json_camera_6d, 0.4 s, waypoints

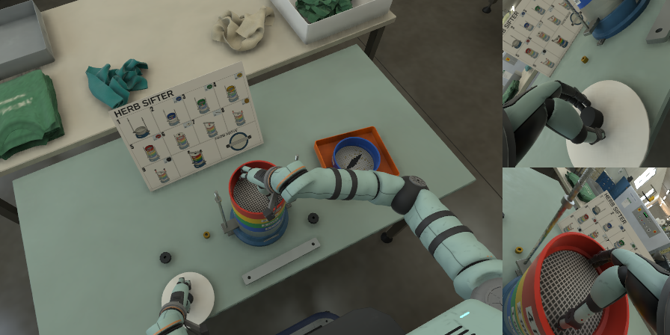R 17 60 924, 4 46 89, -72 -61 34, 81, tips 12 -13 101, 18 94 101, 3 96 102. L -179 365 983, 3 47 88, 10 88 -47, 42, tips 13 -12 105, 18 -67 105, 3 -67 105. Base. Camera 1062, -3 -46 -89
{"right": {"position": [0.017, 0.060, 0.924], "rotation": [-0.694, 0.651, -0.308, -0.719, -0.606, 0.341], "gripper": 0.081, "thumb": [0.012, -0.013, 0.101], "index": [0.018, 0.094, 0.101], "middle": [0.003, 0.096, 0.102]}, "left": {"position": [-0.179, 0.365, 0.983], "rotation": [0.994, -0.103, 0.019, 0.100, 0.879, -0.466], "gripper": 0.042, "thumb": [0.013, -0.012, 0.105], "index": [0.018, -0.067, 0.105], "middle": [0.003, -0.067, 0.105]}, "base": [0.000, 0.000, 0.000]}

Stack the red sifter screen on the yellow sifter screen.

{"right": {"position": [0.017, 0.057, 0.918], "rotation": [-0.694, 0.651, -0.308, -0.719, -0.606, 0.340], "gripper": 0.081, "thumb": [0.012, -0.019, 0.099], "index": [0.018, 0.097, 0.100], "middle": [0.003, 0.097, 0.101]}, "left": {"position": [-0.179, 0.365, 0.983], "rotation": [0.995, -0.102, 0.020, 0.100, 0.879, -0.466], "gripper": 0.036, "thumb": [0.013, -0.018, 0.105], "index": [0.018, -0.061, 0.105], "middle": [0.003, -0.061, 0.105]}, "base": [0.000, 0.000, 0.000]}
